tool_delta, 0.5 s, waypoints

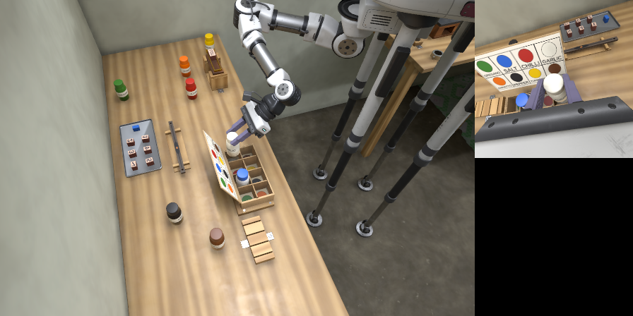R -19 800 633, -74 62 -25, -30 3 95, 35. Base. Camera 1755, 0 82 57, 100 0 0

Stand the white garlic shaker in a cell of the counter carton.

R471501522497500498465
